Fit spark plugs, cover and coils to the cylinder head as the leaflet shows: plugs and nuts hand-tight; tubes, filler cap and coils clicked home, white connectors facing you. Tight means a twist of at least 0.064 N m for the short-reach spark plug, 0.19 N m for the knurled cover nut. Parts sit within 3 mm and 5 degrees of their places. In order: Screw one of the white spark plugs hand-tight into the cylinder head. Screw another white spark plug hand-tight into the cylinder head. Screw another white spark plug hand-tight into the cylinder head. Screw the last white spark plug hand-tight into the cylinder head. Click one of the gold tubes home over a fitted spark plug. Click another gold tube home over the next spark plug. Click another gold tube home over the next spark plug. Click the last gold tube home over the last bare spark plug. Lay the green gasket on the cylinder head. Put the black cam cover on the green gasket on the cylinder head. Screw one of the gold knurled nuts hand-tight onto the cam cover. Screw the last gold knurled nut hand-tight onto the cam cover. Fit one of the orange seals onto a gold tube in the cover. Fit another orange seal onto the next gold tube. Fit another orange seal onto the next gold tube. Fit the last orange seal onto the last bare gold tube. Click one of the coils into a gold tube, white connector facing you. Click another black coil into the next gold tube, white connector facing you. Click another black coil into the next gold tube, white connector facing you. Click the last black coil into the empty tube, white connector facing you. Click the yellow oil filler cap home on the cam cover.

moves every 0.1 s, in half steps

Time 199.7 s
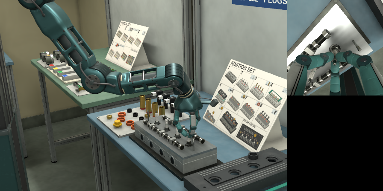C519 R531650582499600500421500438005t500488651i509505650m491505651e454595583

R499498501499614499500
R500498503499602499500t500506497i492495495m509495495
R501498501499558499500t500502499i497499499m503498499
R501498501499504499500t500499500i501500500m499500500
R500500500497444500500
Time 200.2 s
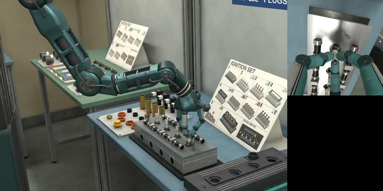C519 R531650583500600500402500482009t500487651i511506651m490506651e449598587

R500502500499404501500
R501502499499386501500
R501500499500384500500
R501500499501382501500i498499499
R501500501501382501500
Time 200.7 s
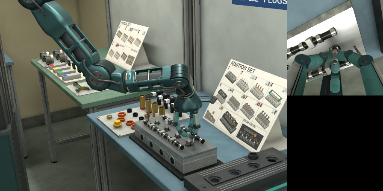C519 R531650582500600499464499407009t500487651i511506651m489506651e459592581

R501498501501384501500i498499499
R501498501501386501500i497499499
R501498501501398501500
R500498500500412500500
R500498500500430500500t500497502i501501501m499501501
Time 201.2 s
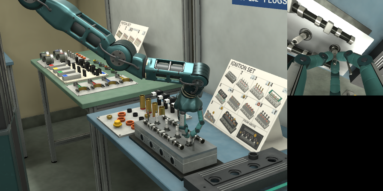C519 R532650582500600500551500414009t500486651i510506651m489506651e477575579

R499498501t500503499i496498498m505497498
R499498501500506500500t500508496i490494494m511494494
R499502499500554500500t500510495i488493493m514492492
R499500499500586500500t500505498i492496496m509495495
R497500500500606500500t500505498i492496496m509495495
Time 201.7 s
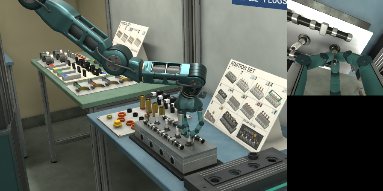C519 R532650582500600499521499402006t500488651i509505650m490506651e474579579

R499500501500614500500t500507496i490495494m511494493
R499500501501616499500t500508496i489493493m512493492
R499500501501618499500i488493493m513493492
R499500501500618497500t500508496
R499500501499618499500
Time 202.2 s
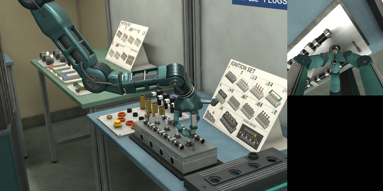C519 R531650582499600500426499433005t500488651i509505650m490506651e455594583

R499500501499616499500i488493492
R500500503499612499500
R500498503500576497500
R501498501500534497500
hold
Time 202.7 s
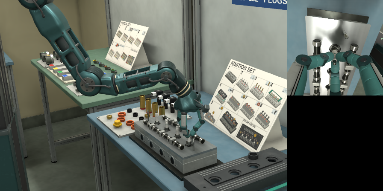C519 R531650582500600501400500492005t500488650i509505650m490506651e448598588

hold
R501498501497494500500t500507497i490494494m511494494
R501498501497482500500t500503499i496497498m505497498
R500500503500446500500t500499500i501500500m499500500
R499500501501408501500
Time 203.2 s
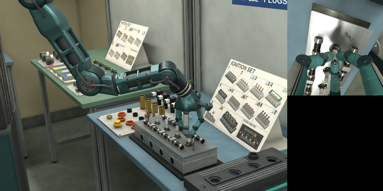C519 R531650583500600500406500467008t500487651i511506651m490506651e449598587

R500500500500388500500
R501500499500382500500
R503500500500382500500
R503500500501382501500i498499499
R501500499501382501500
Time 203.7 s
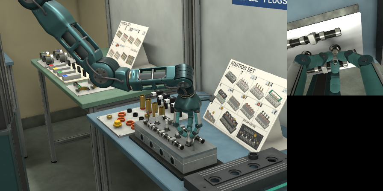C519 R531650583500600499482499402009t500487651i511506651m489506651e462589580

R500498500501386501500i497498499
R501498501501398501500
R501498501501412501500
R499500501500428500500t500497502i501501501m499501501
R499500501500460500500t500502499i496498498m505497497
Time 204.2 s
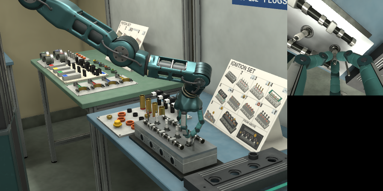C519 R532650583500600500558500419010t500485652i510506651m488507652e479572579

R499500501500500500500t500508496i490494494m511494494
R500498500500548500500t500511494i486492491m515491491
R499498499500584500500t500505498i491495495m510494495
R499498499500604500500
R497498500500614500500t500506497i490494494m511494493
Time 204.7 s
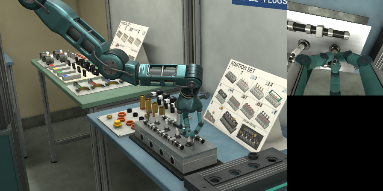C519 R532650582499600500503500400006t500488651i509505651m490506651e470582579

R499498501500618500500t500508496i488493493m513493492
R499500501500618497500i488493492
R499498501500618497500t500508496
R499498501499616499500
R499498501499616499500
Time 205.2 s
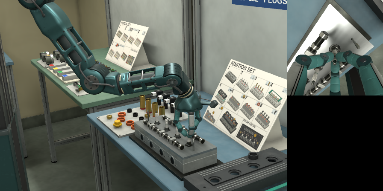C519 R531650582499600500415499448006t500488650i509505651m490506651e453596584

R499498501499612499500t500507496i489494493
R500498503500578497500t500503498i495497497m505497497
R500498503499526499500t500499500i501500500m499500500
R500498500497466500500
R500500500497418500500
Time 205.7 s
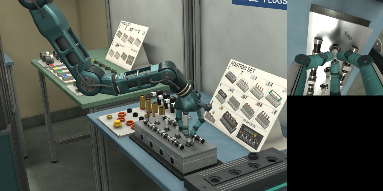C519 R531650583499600500404499472009t500487651i511506651m489506651e449598587

R500500500500392500500
R501500499500384500500
R503500500500382500500
R503500500500382500500i498499499
R503498500501382501500
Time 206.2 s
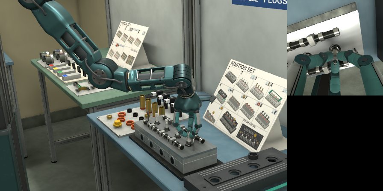C519 R531650582500600499476499403009t500487651i511506651m489506651e461590581

R501498499501384501500i497498499
R501498501501394501500
R499500501501408501500
R499500501500420500500t500498501i500500501m499500500
R499498501500450500500t500502499i495497497m505497497
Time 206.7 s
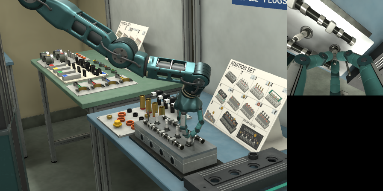C519 R532650583501600500557500418010t500486651i510506652m489507651e479573579

R499498501500486500500t500507497i489494494m511494494
R500500500500536500500t500510495i486492491m514492492
R500500500500576500500
R499498499500600500500t500504498i492496495m509495495
R497498500500610500500t500505498i491495495m510494495
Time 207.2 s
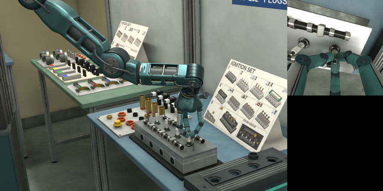C519 R532650582500600499509499400006t500488650i509505651m490506651e471581579

R499498501500616500500t500507497i489494493m511493493
R499500501501618499500t500508496i487493492m513493492
R499500501500618497500
R499498501499618499500
R499498501499616499500
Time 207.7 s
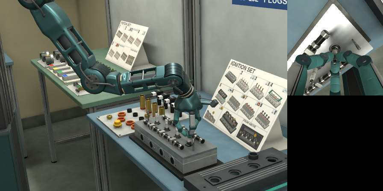C519 R531650582499600500418499443006t500488650i509505651m491505651e454595583

R499498501499614499500
R500498503500592497500
R501498501498550496500
hold
hold
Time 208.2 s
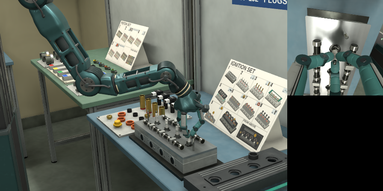C519 R531650582500600500400500492006t500488650i509505651m491505651e448598588

hold
R501498501500496500500t500504498i493496496m507496496
R501498501500484500500t500501500i499500500m501500500
R500498500499446501500t500499500i501500500m499500500
R500500500499406501500
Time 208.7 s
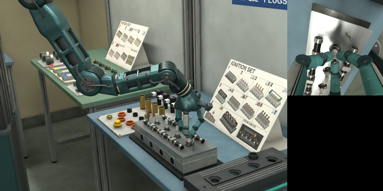C519 R531650583500600500406500467009t500487651i511506652m489506651e449598587

R500500500500386500500
R501500499500382500500
R501500499500384500500i498499499
R503500500501382501500
R503500500501382501500
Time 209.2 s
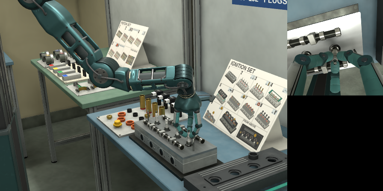C519 R531650582500600499482499402009t500487651i511506652m489506651e462589580

R501498501501386501500t500501500i497499499
R500498500501398501500
R500498500500410500500
R499498501500426500500t500498501i500500501m499501501
Rt500503499i495497497m505497498
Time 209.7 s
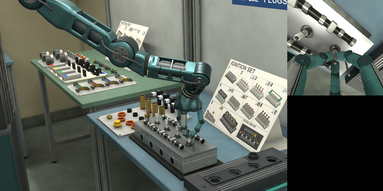C519 R532650583500600500559500419010t500486651i511506652m488507651e479572579

R499498501501502501500t500508496i489493493m511494494
R500502500500550500500t500510495i486492491m514492491
R500500500500584500500t500504498i491495495m509495495
R499500499500604500500t500505498m509495495
R499500499500614500500t500506497i490494494m510494494
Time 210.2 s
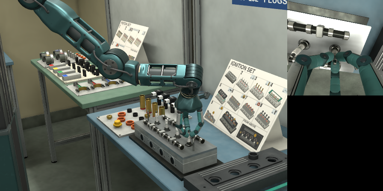C519 R532650582500600500503500400006t500488651i509505651m490506651e470582579

R499500501500618500500t500508496i488493493m512493493
R499500501499618499500i487493492m513493492
R499500501500618497500
R499498501500618497500
R499498501500616497500
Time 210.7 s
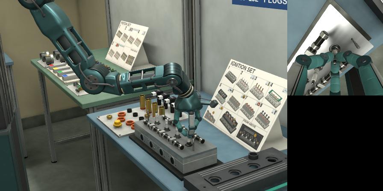C519 R532650582499600500415499448005t500489650i509505651m490506651e453596584

R499500501499614499500t500507496i488493493m511494493
R500498503500578497500t500503498i495497497m505497497
R500498503500528497500t500499500i501500500m499500500
R499498501499468499500
R500500500499418501500
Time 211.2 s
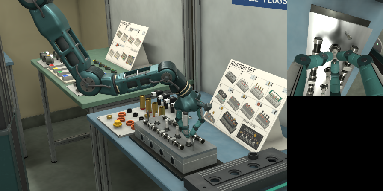C519 R531650583500600500404500472009t500487651i511506651m489506651e449598587

R500500500500392500500
R503500500500384500500
R503500500500382500500
R503498500500382500500i498499499
R501498499503382500500
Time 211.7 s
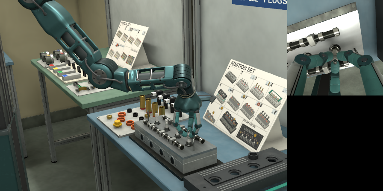C519 R531650583500600499476499403009t500487651i511506651m489506651e461590581

R501500499501384501500
R501498501501394501500i497499499
R500498503500406500500
R500498500500418500500t500498502i501501501m497502502
R499498501500448500500t500498501i500500501m499500500
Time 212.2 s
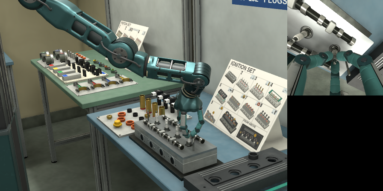C519 R532650582501600500557500418011t500486652i511506652m488507652e479573579

R499498501501488501500t500503499i494496497m506497497
R497502500499536501500t500510495i487492492m513492492
R499500499499576501500t500511494i485491490m515491491
R499500499500600500500i487492491m514492492
R497500500501612499500t500508496
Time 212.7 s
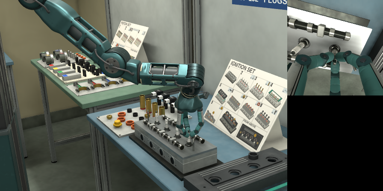C519 R532650582499600499509499400005t500489650i508505651m490506650e472581579

R497500500501618499500i487493492
R497500500501618499500
R499500501500618500500
R497500503499620499500
R497500503499618499500
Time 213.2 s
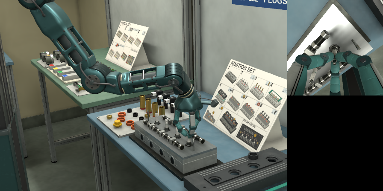C519 R532650582499600500418499443005t500488650i508505651m490506650e454595583

R497500503500616497500
R500498503500594497500
R500498503500550497500
hold
R501498501499502499500
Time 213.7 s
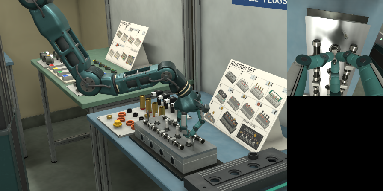C519 R531650582500600500400500491005t500488650i508505651m490506651e449598588

hold
hold
hold
R500498503500496500500t500507497i490494494m511494494
R500498503500484500500t500503499i496498498m504498498
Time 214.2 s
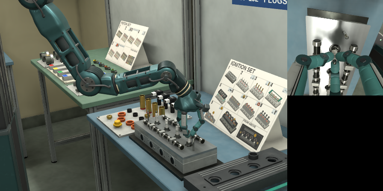C519 R531650582500600500401500489006t500488651i509505651m490506651e448598588

R500500503500446500500t500499500i501500500m499500500
R499500501501408501500
R500500500501388501500
R501500499500382500500
R503500500501382499500
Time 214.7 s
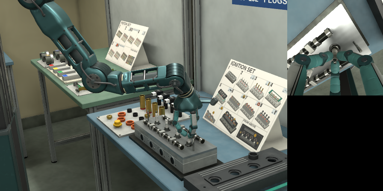C519 R531650583500600499443499418009t500487651i511506652m489506651e455594583

R503500500501384501500i498499499
R503500500501382501500i497498499
R501498501500384500500
R499498501500398500500i497498499
R500498500501412501500i497498498
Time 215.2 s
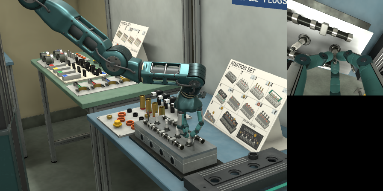C519 R532650582500600499537499407009t500487651i510506652m489506651e473579579

R500498500501426501500t500500502i501500501m497502502
R499498501t500500501i498499499m501499500
R499500501500502500500t500505497i492495496m508496496
R499500499500550500500t500510495i486492492m514492492
R499500499500584500500t500505497i491495495m509495495
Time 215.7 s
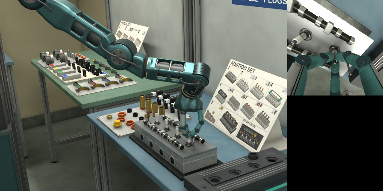C519 R532650583500600500540500408006t500488651i508505651m490506651e478574579

R497500500500604500500t500506498i490494495m510494495
R497500500500612500500t500507497i489494494m511494494
R497500500500618500500t500509496i487493492m513493493
R496500502500618500500t500510495i486492491m514492492
R497500503500618497500
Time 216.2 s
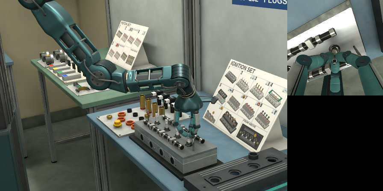C519 R532650582499600500444499417005t500488651i508505651m490506651e459591581

R497500503500618497500m514492491
R497500503500618497500
R497500503500614500500t500508496i487492492m513493493
R500498503500578497500t500504498i494497497m506497497
R502498504500528497500t500500499i501500500m499500500
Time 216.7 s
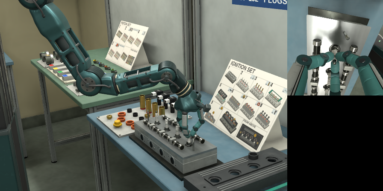C519 R531650582500600500401500489006t500488651i509505652m489506652e449598587

R500500503499468499500t500499500
R500500503499418501500t500498500i501501500m499501500
R500502500500390500500t500499500i500500499
R503500500501384499500
R503500500501382499500
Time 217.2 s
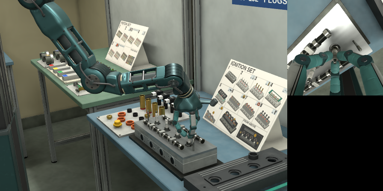C519 R531650583500600500438500421011t500486651i511506652m488507652e454595583

R503498500500382500500
R501498499500384500500t500501500i498499499
R501498501501384501500
R501498501501394501500
R501498501501408501500
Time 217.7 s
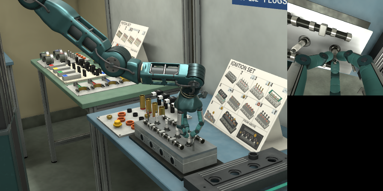C519 R532650583500600500533500405010t500487651i510506651m488507652e472580579

R500500500499420501500t500499501i500500501m500500501
R499498501499448501500i500500501m501500500
R497498500500486500500t500504498i494497497m507496496
R499500499500536500500t500511495i487492492m514492492
R499502499500576500500t500512494i485491490m516491490
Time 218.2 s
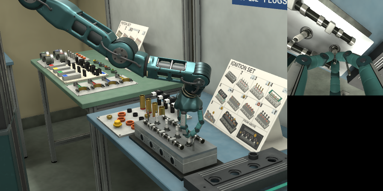C519 R532650583500600500544500410006t500488651i509505651m490506651e479573579

R497500500500600500500t500506497i491495495m510494495
R497500500500610500500t500507497i490494494m511494494
R497500500500616500500t500509496i488493493m513493493
R499500501501618499500t500510495i487492491m514492491
R499500501500618497500
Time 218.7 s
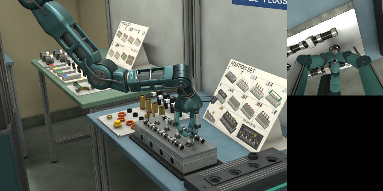C519 R532650582499600500448500414005t500488651i508505651m490506651e460591581

R499500501499618499500
R499500501499616499500
R497500503499614499500
R500498503500594497500
R500498503500550497500
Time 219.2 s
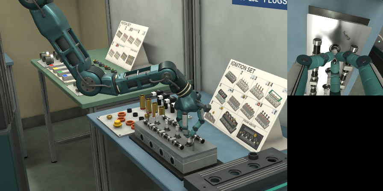C519 R531650582500600501401500490005t500489651i509505651m490506651e449598587

R501498501499516499500
hold
hold
R500498503499494499500t500506497i493496496m508496496
R500498503499482499500t500501500i499500500m501500500
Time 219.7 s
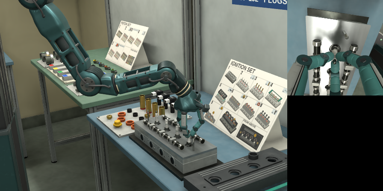C519 R531650582500600500401500489006t500488651i509505651m490506651e448598588

R500500503499446501500t500499500i501500500m499500500
R500500500499408501500t500498500m499501500
R500500500500388500500i500500499
R501500499501382501500
R503500500501382501500
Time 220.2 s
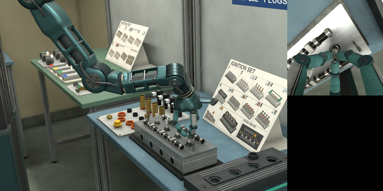C519 R531650583499600499443499418010t500486652i511506651m489507652e455594583

R503500500503382500500t500501500
R501500499501382499500i499499499
R500498500500384500500i498499499
R500498503501398501500
R501498501501412501500
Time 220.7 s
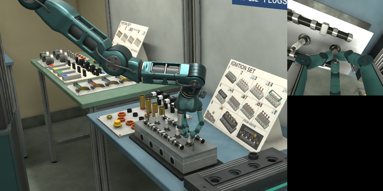C519 R532650583500600500537500407010t500487652i511506651m488507652e473579579

R500500500500426500500t500502501i503502502m501499501
R499500501499460501500t500502500i499499500m503498499
R499498501499500501500t500506497i492496496m509495495
R500500500500550500500t500509495i487493493m513493492
R500500500500584500500t500506496i492495495m510494494
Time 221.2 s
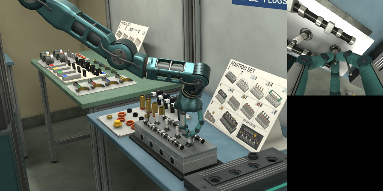C519 R532650583500600500540500408006t500489651i509505651m490506651e478574579

R499498499500604500500m510494494
R499498499500612500500t500507496i491495494m511493493
R499498499500618497500t500509495i489494493m513492492
R499498501500618497500
R499498501500618497500
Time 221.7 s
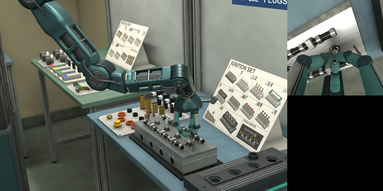C519 R532650582500600500443499418006t500489651i509505650m490506651e459592581

R499498501500618500500
R499498501500616500500
R499498501499610499500
R500496503499580499500
R501496501499538499500
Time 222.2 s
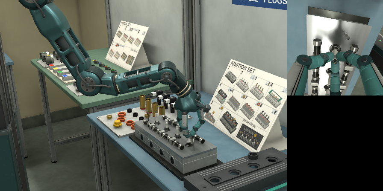C519 R532650583500600501400500491005t500489651i509505650m491505651e449598587

hold
R500496500499500499500
hold
Ri489493493m512492492
Rt500508496i490494494m511492493
R501498501500496500500t500504498i495497497m505496497
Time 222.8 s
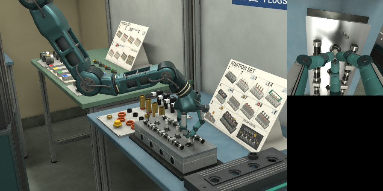C519 R532650582500600500400500492006t500489651i509505650m490506651e448598588

R500498500500490500500t500499500i501500500m499500500
R500498500500464500500
R499498501499432501500t500499500
R500500500499412501500
R500500500500406500500
